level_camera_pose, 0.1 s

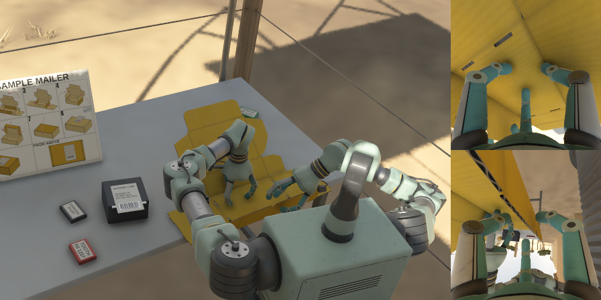R 309 1223 1330, -65 75 -11, -9 -23 -97, 55, tips 0 -37 147, 30 10 146, -33 19 147. L 187 1272 1391, 8 100 0, -52 4 85, 55, tips 0 36 147, 30 -18 146, -31 -18 147. Base. Camera 1291, 8 62 78, 99 -12 0
R577806583435575489491477403055t500500500i500500500m500500500 L547818598508600500448504585055t500500500i500500500m500500500 B500500500

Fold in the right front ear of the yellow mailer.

R579807581434574487492475403058i503508501 L547822597510599501448505585059t500499500i505498503
